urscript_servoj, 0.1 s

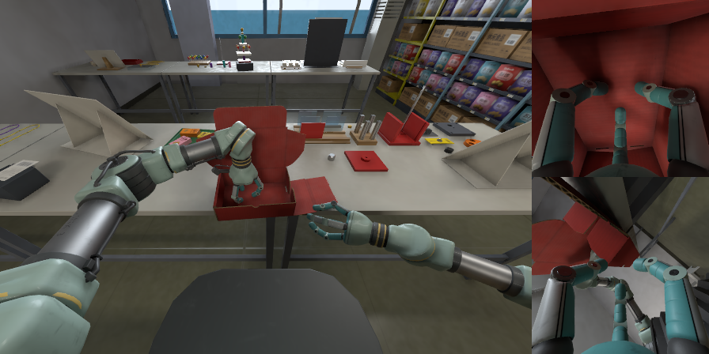R joints 29 71 -59 128 -51 8 2, 418 -147 57, 48 85 -21, -87 43 -22, 43, tips 0 -29 146, 26 15 146, -25 14 146. L joints 80 19 -82 84 -139 115 55, 546 74 15, 2 0 -100, 87 49 2, 43, tips 0 32 145, 25 -14 144, -25 -14 144. Torso joints 246. Base. Head 0 42. Camera 105 -2 507, 74 0 -68, 0 -100 0
servoj([0.5131, 1.2310, -1.0223, 2.2266, -0.8917, 0.1332, 0.0390]) # right
rq_move(178) # right
set_thumb([0.000, -0.029, 0.146]) # right
set_index([0.026, 0.015, 0.146]) # right
set_middle([-0.025, 0.014, 0.146]) # right
servoj([1.4048, 0.3385, -1.4233, 1.4644, -2.4184, 2.0041, 0.9539]) # left
rq_move(177) # left
set_thumb([0.000, 0.032, 0.145]) # left
set_index([0.025, -0.014, 0.144]) # left
set_middle([-0.025, -0.014, 0.144]) # left
set_torso([0.246])
set_base([0.000, 0.000, 0.0000])
set_head([0.0003, 0.7417])

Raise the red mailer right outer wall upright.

servoj([0.1562, 1.0996, -0.6916, 2.1970, -0.7459, 0.1382, -0.1391]) # right
rq_move(179) # right
set_thumb([0.000, -0.030, 0.146]) # right
servoj([1.3822, 0.3350, -1.4280, 1.4505, -2.4163, 1.9903, 0.9472]) # left
rq_move(160) # left
set_thumb([0.000, 0.035, 0.146]) # left
set_index([0.030, -0.017, 0.146]) # left
set_middle([-0.029, -0.017, 0.146]) # left
set_base([0.000, 0.000, -0.0003])
